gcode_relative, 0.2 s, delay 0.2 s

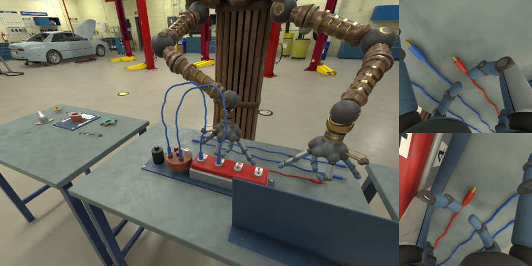R 599 108 39, 0 -1 -100, -97 25 0, 26, tips 0 -23 163, 143 0 160, 0 23 163, -145 0 159. L 607 503 49, 0 -3 -100, 98 19 -1, 26, tips 0 23 163, 146 0 157, 0 -23 163, -146 0 157. Base. Camera 1316 283 592, -79 -34 -51, -39 92 -2

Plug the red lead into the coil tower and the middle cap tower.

T1 G91 G1 X0.1 Y0.4 Z-0.1 A0.0 B0.0 C0.0 S25.8
T2 G91 G1 X-0.2 Y0.4 Z0.1 A0.2 B0.0 C0.0 S26.3
